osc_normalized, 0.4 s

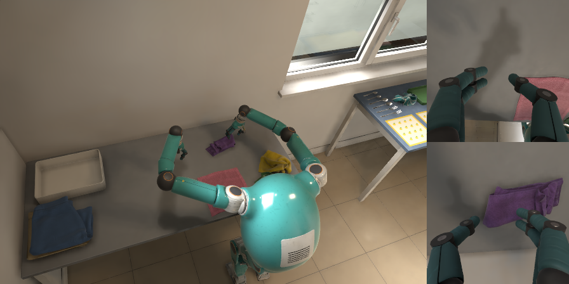R 639 -23 84, 8 14 -99, -15 98 13, 63, tips 0 -41 146, 12 40 147, -12 40 147. L 501 402 149, 0 0 -100, 2 -100 0, 36, tips 0 27 145, 12 -26 146, -12 -26 147. Base. Camera -547 643 1567, 60 -26 -76, -33 -94 7

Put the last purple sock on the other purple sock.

[0.013, -0.013, -0.050, 0.016, 0.002, -0.036, 0.17, 0.000, 0.033, 0.000, 0.000, -0.034, 0.000, 0.000, -0.034, 0.000, 0.000, 0.000, 0.000, 0.000, 0.000, 0.000, 0.42, 0.000, 0.000, 0.000, 0.000, 0.000, 0.000, 0.000, 0.000, 0.000, 0.000, 0.000, 0.000]
